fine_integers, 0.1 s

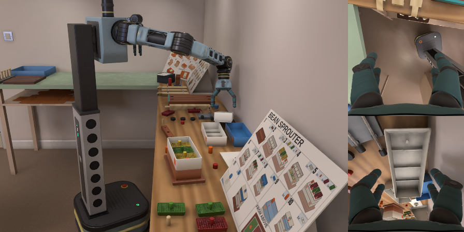R 501 -462 108, -15 -28 -95, 74 -67 8, 98, tips 19 -57 131, 19 57 131, -19 57 131, -19 -57 131. L 343 309 302, 0 0 -100, -34 -94 0, 112, tips 19 66 131, 19 -66 131, -19 -66 131, -19 66 131. Base. Camera -443 -1601 543, 47 82 -32, 87 -49 1
50109,-46188,10754,26806,11630,-3763,9838,1871,-5742,13074,1857,5716,13105,-1857,5678,13133,-1857,-5701,13092,34265,30871,30211,-30910,5421,-41,11170,1857,6610,13105,1857,-6608,13104,-1857,-6607,13105,-1857,6613,13102,0,0,0

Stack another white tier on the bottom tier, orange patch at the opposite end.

50165,-46674,10084,27032,11768,-3680,9858,1869,-5774,13083,1857,5761,13078,-1857,5803,13088,-1857,-5738,13084,34260,30870,30216,-30912,5421,-40,11170,1857,6610,13104,1857,-6616,13100,-1857,-6615,13100,-1857,6612,13102,-1,-1,-1
